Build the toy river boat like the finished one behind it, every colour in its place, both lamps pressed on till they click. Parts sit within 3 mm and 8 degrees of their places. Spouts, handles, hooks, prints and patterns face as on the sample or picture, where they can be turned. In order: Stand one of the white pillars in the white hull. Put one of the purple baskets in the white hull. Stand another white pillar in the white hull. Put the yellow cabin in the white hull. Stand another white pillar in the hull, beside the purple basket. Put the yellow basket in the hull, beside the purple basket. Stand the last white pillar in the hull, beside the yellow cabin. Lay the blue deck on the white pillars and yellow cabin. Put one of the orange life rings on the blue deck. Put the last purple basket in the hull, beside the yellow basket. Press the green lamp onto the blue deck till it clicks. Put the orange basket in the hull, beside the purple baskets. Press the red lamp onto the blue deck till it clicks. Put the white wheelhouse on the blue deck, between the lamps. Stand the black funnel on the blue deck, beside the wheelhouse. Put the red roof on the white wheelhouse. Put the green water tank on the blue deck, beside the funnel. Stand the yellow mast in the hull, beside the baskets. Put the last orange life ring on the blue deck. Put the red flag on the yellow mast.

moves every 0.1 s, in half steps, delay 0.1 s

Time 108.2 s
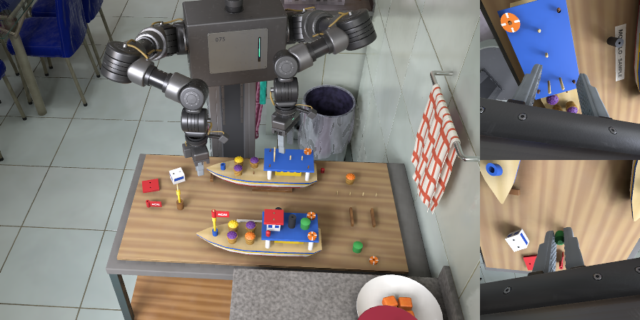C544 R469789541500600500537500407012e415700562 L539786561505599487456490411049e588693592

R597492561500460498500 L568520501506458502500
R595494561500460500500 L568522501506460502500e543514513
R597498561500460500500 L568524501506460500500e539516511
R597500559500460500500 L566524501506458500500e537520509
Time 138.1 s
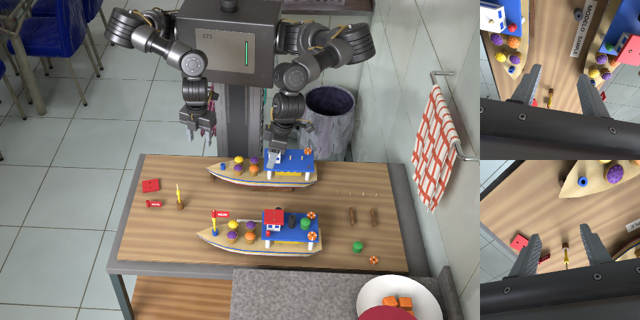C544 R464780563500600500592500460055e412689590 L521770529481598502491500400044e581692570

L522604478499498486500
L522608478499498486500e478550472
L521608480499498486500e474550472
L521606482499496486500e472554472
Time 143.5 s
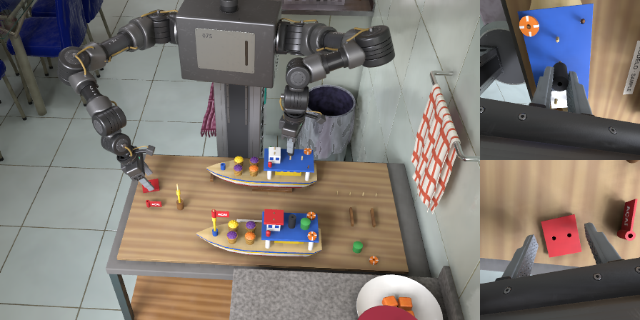C544 R419820557538592508521500402067e362729600 L540789564499600500463500407019e597697575

R502506500 L500502500
R502520500 L500506500
R502528502500502500500 L500510500
R500526502 L500510500
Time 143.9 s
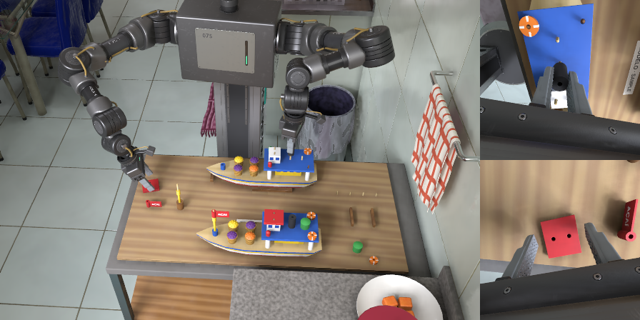C544 R419823557538592508521500402067e363731599 L540790564499600500463500407019e597697575

R500516500500500500460 L500508500
R500506500500500500460 L500506500
R500502500500500500460 L500508500
R500500500500500500460 L500514500
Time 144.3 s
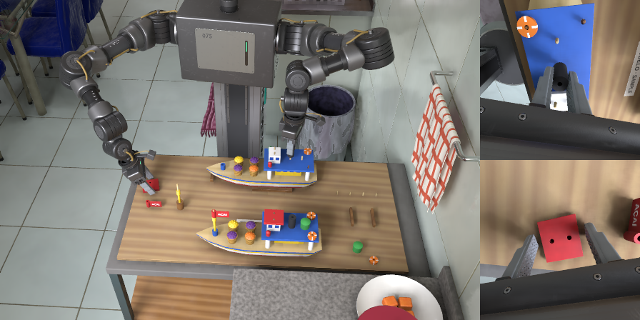C544 R419825557538592508521500402054e363733599 L540792564499600500463500407019e596699574

R500500500500500500490 L500516500
R500500500500500500490 L500516500
R500500500500500500490 L500512502
L500508502
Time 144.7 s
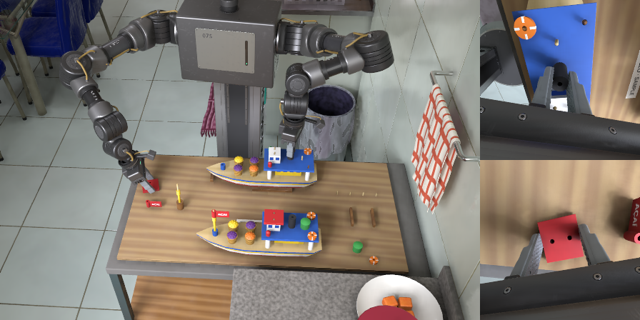C544 R419825557538592508521500402051e363733599 L540794564499600500463500407019e596700573

L500504500
hold
hold
hold
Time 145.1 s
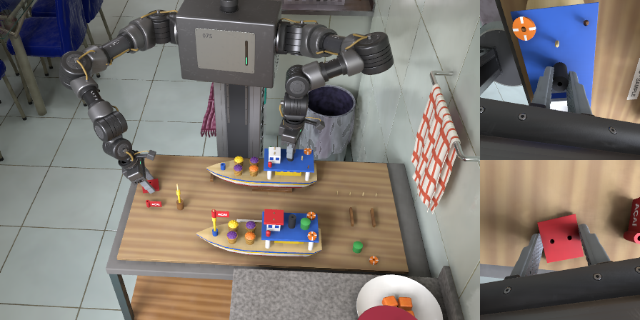C544 R419825557538592508521500402051e363733599 L540796564499600500463500407019e596701572

L500500500500500498511
hold
L500500500500500500500
hold
hold
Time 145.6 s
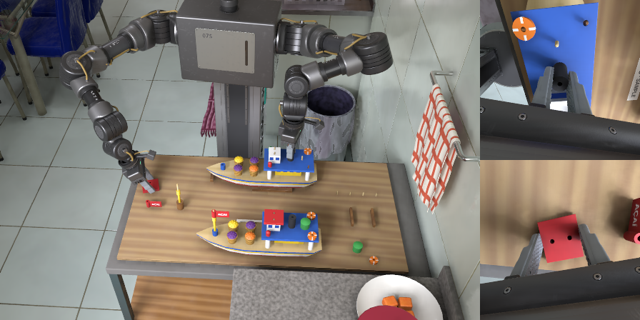C544 R419825557538592508521500402051e363733599 L540796564500600500463500407028e596701572

hold
R506490502 L500488500
R518474503500502500500 L500468500500496500500
R540458503500504500500 L504448496498488500500
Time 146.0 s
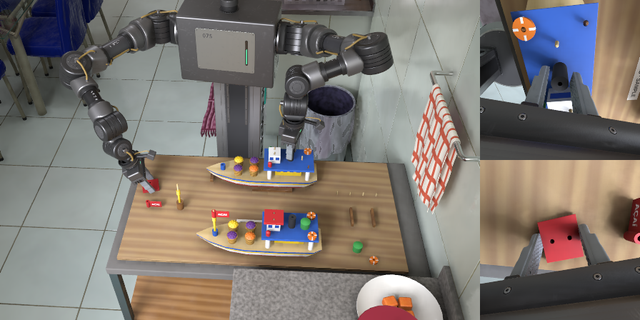C544 R420824557538592508521500402051e363732599 L540794564500600500463500407030e596699573

R565450505500506500500 L511440487498476500500
R589448507500506500500 L522444468496466500500
R599450507500506500500e542474473 L533460451496460500500
R605450506500506500500e548472470 L540480439496458500500e519496519
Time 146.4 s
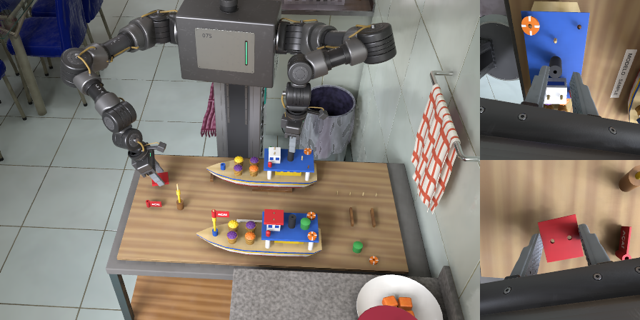C544 R433815558538592507517500401051e368727595 L543783560499600498481498402030e600695578

R605450506500508498500e554474470 L543494433496458502500
R607452510500508498500 L543502433496458502515
R607454510500508498500 L543510435494458502500
R607458508500508500500 L541518437494460500500
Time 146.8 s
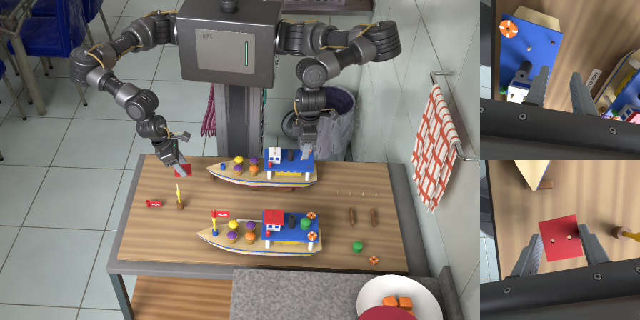C544 R455805559539592504511500401051e380722589 L551782546499600496510496401034e603697580

R607458508500506500500 L541520435494460502500
R607458508500506500500 L541522435496460502500
R607458508500508500500e586474476 L541524435494458502500
R607462508500508500500e591472479 L541528437494458502500
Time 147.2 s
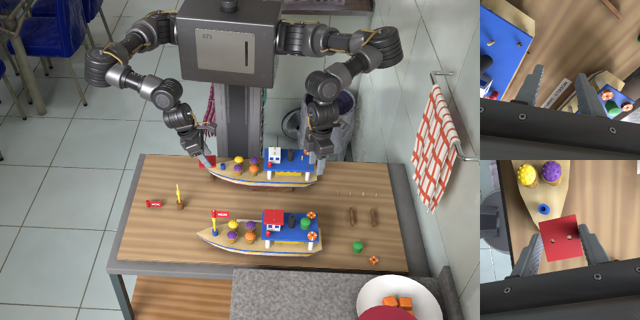C544 R473798561539592503507500400051e391720584 L559785535499600493534494406045e604701579

R609462510500508498500 L540528439494458504500
R611464510500508498500 L540530439494460504500
R609468508500508500500 L540530439494460504500
R611470508500508500500 L540532439494460504500
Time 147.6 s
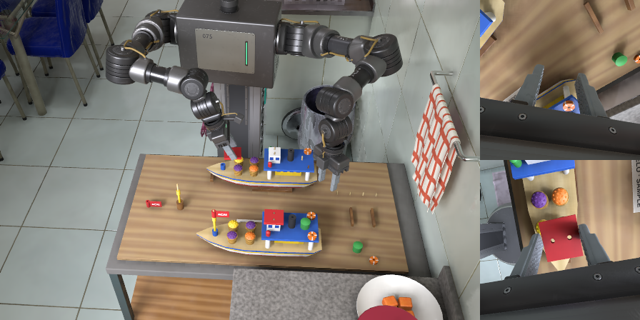C544 R498789563539592501501500400051e415714580 L568792521499599489562492422045e604708575

R611472508500508500500 L538532439494458506500
R603480508500506500500e601484509 L538534439494460506500e485526481
R591488507500506500500 L536534441494460504500e483526481
R571500507 L536536441494460504500e482542477
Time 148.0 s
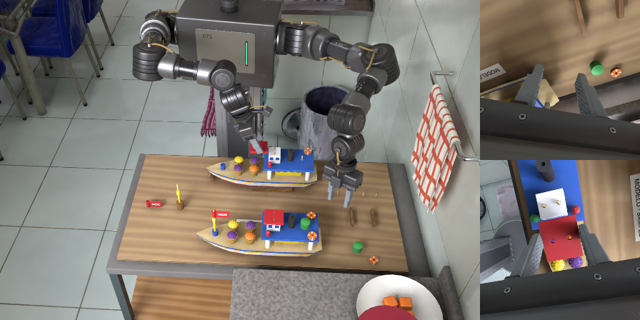C544 R519785564538592499496501400051e435711581 L576799509498599486582493443045e601713571

R544512505500504498500 L536536441494460506500e482552475
R522516502 L536540441496460506500e476550476
R508510499 L534542441494460506500e468542474
L530540450494462506500
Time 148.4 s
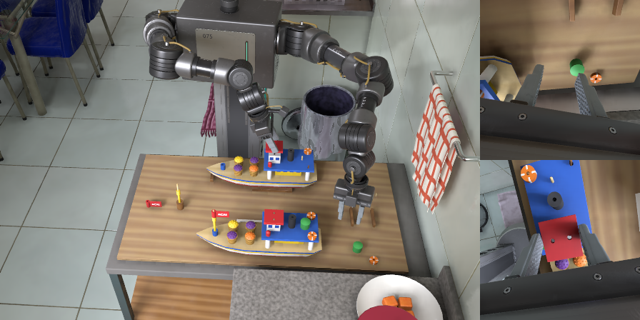C544 R528786565539592498494501400051e441713582 L583805498499599483594495465045e598721568

L527536456494466506500
L522532466496472506500
L514528479496480504500
L507518487498488502500
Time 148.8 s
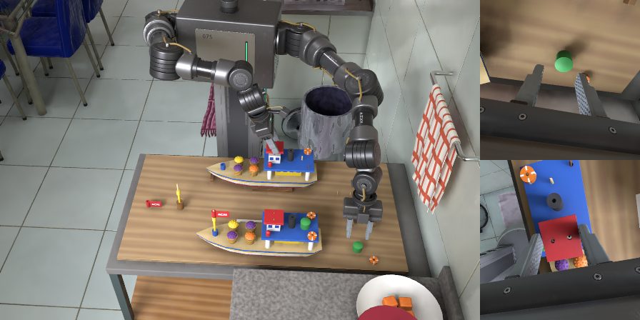C544 R528787565539592498494501400051e441713582 L589814489498598480600500490045e590730562

hold
hold
L498500502
hold
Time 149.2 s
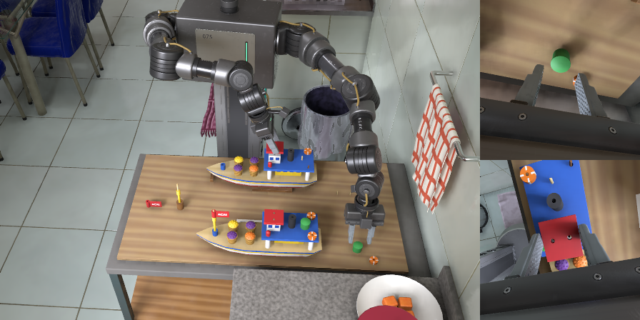C544 R528787565539592498494501400051e441713582 L589816488499598480600500494045e589731562

L500504500
R500502500 L500518500
R500502500498500500500 L500536500
R500504500 L500540500
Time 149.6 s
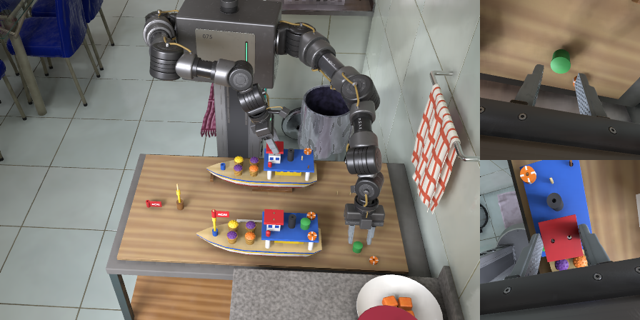C544 R528787565539592498494501400051e442713582 L589818488499598480600500494045e589734562

R500506500 L498532498498500500460
R500508500 L498518500498500500460
R500508500 L500506502500500500460
R500508500 L500500500500500500462
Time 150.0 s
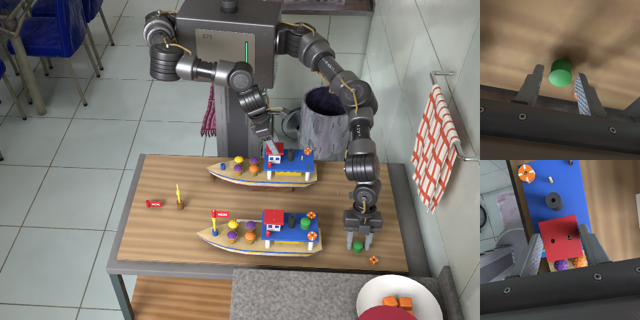C544 R528788565539592498494500400051e442714582 L589824487499598479600500494031e589737562

R500510500
R500510500
R500508500
hold
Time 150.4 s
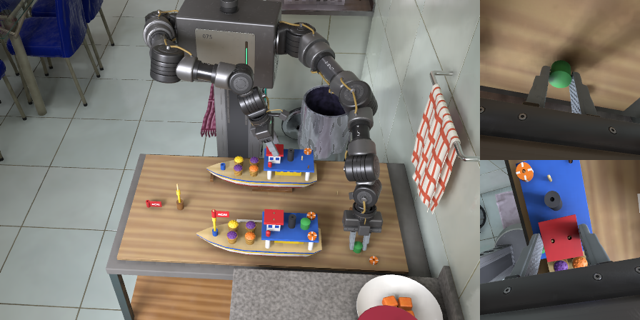C544 R528790565539592497494500400051e442715582 L589824487498598479600500494028e588737562

hold
hold
hold
R500500500500500500510
R500500500500500500509
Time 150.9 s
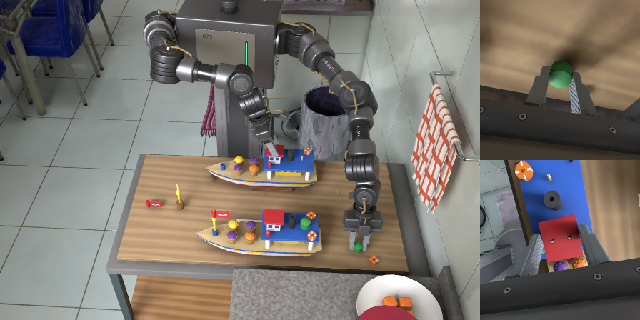C544 R528790565539592498494500400052e442716581 L589824487498598479600500494028e588737562

hold
hold
R494488500500500502500 L496490506500502500500
R486470497502502504500 L491474515500508500500
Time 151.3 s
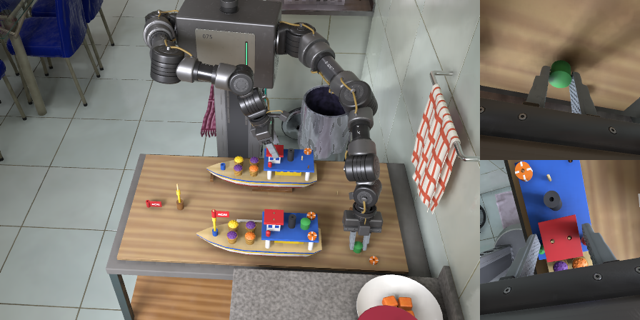C544 R528790564539592498494500400060e442715582 L589823488498598479600500494028e589736562

R461462485503506508500 L482458533500516500500
R428470471503508510500 L472450556500522500500
R401484461503510514500 L459450575500528500500
R386496456505512516500 L454450588500532500500e574454553
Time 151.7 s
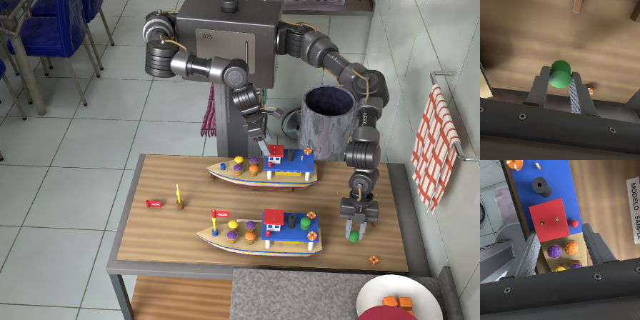C544 R515784560532595498489501401060e435710582 L584815497496598479598500480028e602728569

R384504454505512516468 L451452590500534502500e564456551
R384510452505512516500 L451456594500532502500
R386514454503512516500e452488502 L451458594502532502500
R386514454503512516500 L451458594502534500500
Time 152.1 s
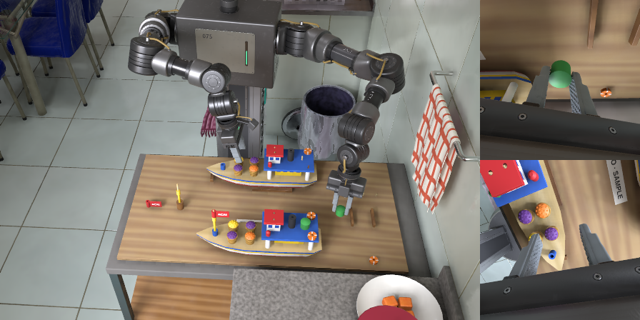C544 R492786550522598499480503402039e424707582 L574805516491597479591500458028e613721579

R386516456503512516500 L451460594502534500500
R386518454503512516500 L449464596500534502500
R388520454501512516500 L449464596500532502500
R388520454501512516500 L451466598502532502500
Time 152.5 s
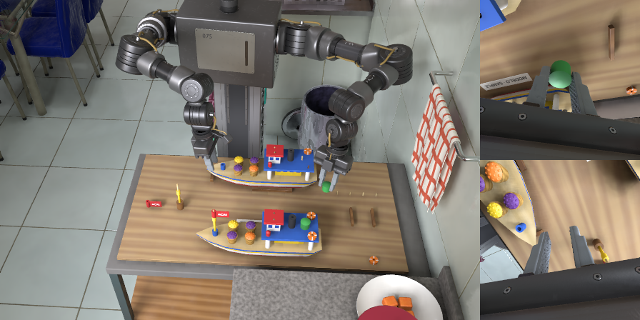C544 R470789541512599499472503404028e416707582 L564798534486597481579499439028e620718586

R395520458501510516500 L451466598502534500500
R405518463501510514500 L449470596502534500500e507480514
R424516472501508512500 L453476590502530502500e501478510
R444512478501506508500 L458482579502526502500
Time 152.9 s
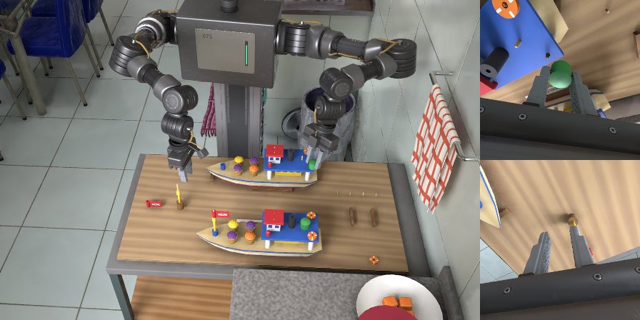C544 R451793534502600500465501406028e413709582 L555792553482597485563499423028e621715589

R469506486500504506500 L469492562502520502500
R488504495 L477502544502516500500
L486506525502510500500
R500500500 L493504511
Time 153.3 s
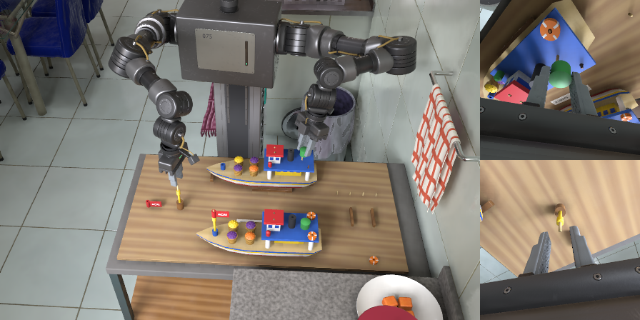C544 R446794532500600500463500407028e413710581 L550791563480597487554500416028e621713588

L498502504
hold
hold
R500516502 L500506500
R500534502e494514498 L498510500
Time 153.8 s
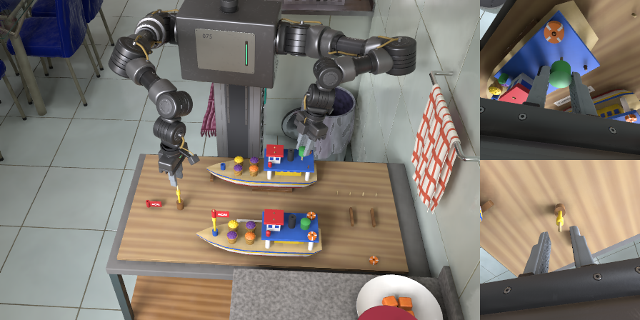C544 R446794532500600500463500407028e413710581 L550791563480597488554500416028e621714588

R498546502 L498512500
R500544500 L498510500
R500546500 L500508500
R500544500 L500506500
